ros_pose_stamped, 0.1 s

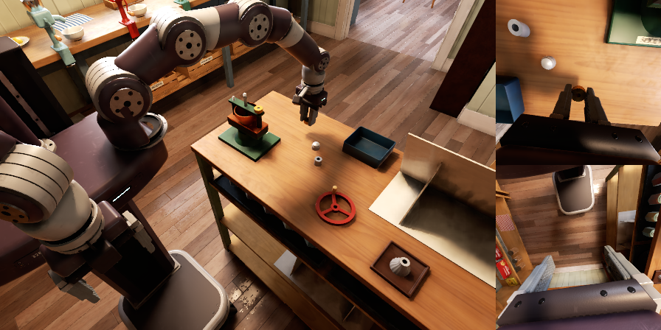R 286 -9 265, 0 0 -100, 0 100 0, 94. L 203 699 70, -1 0 -100, -99 13 1, 27. Base. Camera 579 22 693, -48 46 -75, 75 66 -7
right_pose: {position: {x: 0.2861, y: -0.0091, z: 0.2650}, orientation: {x: 0.000, y: -1.000, z: 0.000, w: 0.000}}
right_gripper: {position: 0.0940}
left_pose: {position: {x: 0.2030, y: 0.6992, z: 0.0698}, orientation: {x: 0.658, y: -0.753, z: -0.004, w: 0.003}}
left_gripper: {position: 0.0267}
base: {forward: 0.0000, left: 0.0000, turn_left: 0.000}

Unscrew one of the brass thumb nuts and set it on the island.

right_pose: {position: {x: 0.2864, y: -0.0088, z: 0.2648}, orientation: {x: 0.000, y: -1.000, z: 0.000, w: 0.000}}
left_pose: {position: {x: 0.2142, y: 0.7074, z: 0.0334}, orientation: {x: 0.596, y: -0.803, z: -0.006, w: -0.004}}
left_gripper: {position: 0.0000}
